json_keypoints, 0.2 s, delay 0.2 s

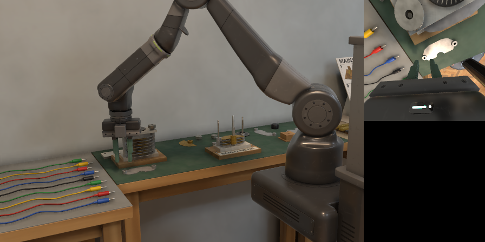R 446 408 52, 0 0 -100, -38 -93 0, 28. Base. Camera -826 749 494, 89 -38 -25, -40 -92 -3
{"arm": {"points": [446.4, 407.5, 171.7, 455.1, 430.1, 51.7, 437.0, 385.5, 51.7]}, "base": [0.0, 0.0, 0.000]}

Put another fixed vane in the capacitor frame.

{"arm": {"points": [447.0, 406.3, 149.9, 455.7, 428.8, 29.9, 437.5, 384.2, 29.9]}}
